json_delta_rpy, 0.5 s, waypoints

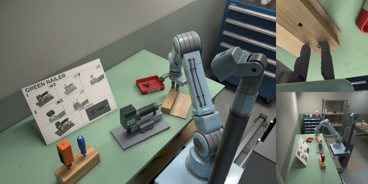R 451 -295 69, 0 1 -100, 99 -13 0, 22. Base. Camera -189 726 1016, 52 -57 -64, -74 -67 0

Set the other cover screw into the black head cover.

{"arm": {"position": {"x": -1.3, "y": 0.2, "z": -1.5}, "grip": 0.00}, "base": {"forward": 0.0, "left": -0.4, "turn_left": 0.0}}
